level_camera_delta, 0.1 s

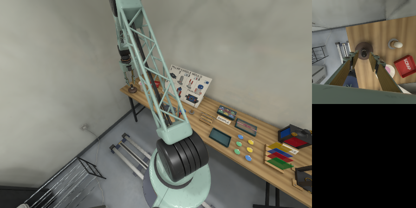R -272 694 919, 0 100 -1, 81 0 59, 46. Camera 1586, 0 75 66, 100 0 0

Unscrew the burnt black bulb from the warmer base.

R500524500500500500496
